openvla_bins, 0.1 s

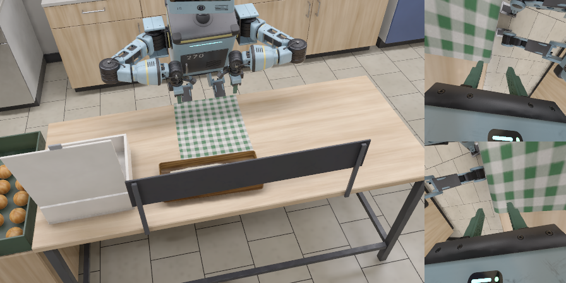R -176 -232 2110, 1 54 84, 19 83 -53, 48. L 115 -292 2153, 0 54 84, -19 -83 53, 48. Base. Camera 1386, -3 -70 -71

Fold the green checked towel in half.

128 126 125 128 128 128 110 128 125 125 126 128 128 112 128 128 128
